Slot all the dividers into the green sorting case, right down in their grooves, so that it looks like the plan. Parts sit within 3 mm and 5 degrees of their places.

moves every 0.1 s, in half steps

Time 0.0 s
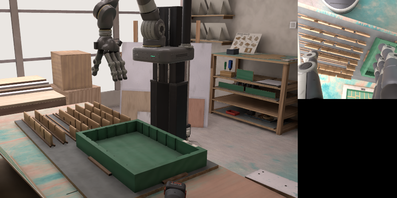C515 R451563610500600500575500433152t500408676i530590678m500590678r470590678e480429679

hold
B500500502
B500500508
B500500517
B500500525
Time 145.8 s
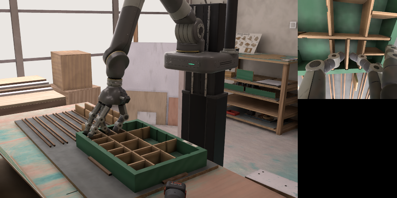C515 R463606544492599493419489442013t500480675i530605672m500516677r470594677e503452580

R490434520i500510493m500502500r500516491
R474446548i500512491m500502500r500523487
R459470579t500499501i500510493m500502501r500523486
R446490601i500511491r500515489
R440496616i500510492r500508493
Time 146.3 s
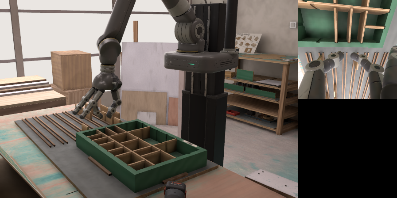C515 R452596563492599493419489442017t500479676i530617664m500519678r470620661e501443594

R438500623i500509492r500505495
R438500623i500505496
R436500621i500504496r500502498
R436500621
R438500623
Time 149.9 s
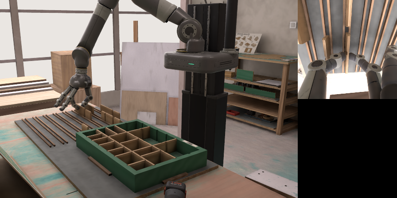C515 R409611643491599494419489442002t500485675i530608670m500511676r470614666e470461648

R500460500i500500499r500492505
R500434500i500501499r500492505
R502418496i500503498r500492505
R508420491500502500500r500492505
R524438472500510500500i500504497r500493504
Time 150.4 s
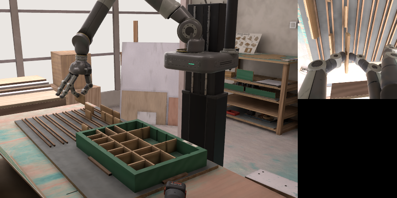C515 R410593642490599494418488444002t500485675i530604673m500511676r470602673e478449646

R543466444500520500500
R562488420500528500500
R576496405502536499500
R579498399502538499500r500498501
R579500402500536500500
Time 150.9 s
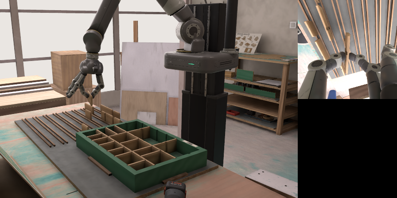C515 R429590619488599497405488471002t500485675i530602674m500511676r470598675e489439628

R577500406499534498500
R577500406499534498500
R576500405502534499500e543488434
R576500405502534499500e542490446
R576500405500536500500e544492446
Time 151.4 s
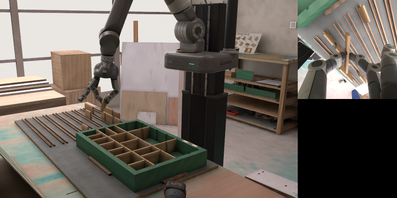C515 R451590593488599501401488504002t500485675i530602674m500511676r470598676e502435609

R576500405500536500500e546496448
R576500405499536498500e542498453
R577500403499536498500e540500454
R577500403500536500500e541502451
R579500399500538500500e550506444
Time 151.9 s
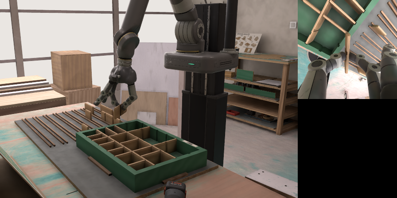C515 R472590567489599505408488537002t500485675i530602674m500511676r470598676e515434595

R581500395500538500500e558510438
R582500397500538500500e561514441
R582500397500538500500e560518444
R582500397500538500500e557522446
R582500397498538501500e555524450
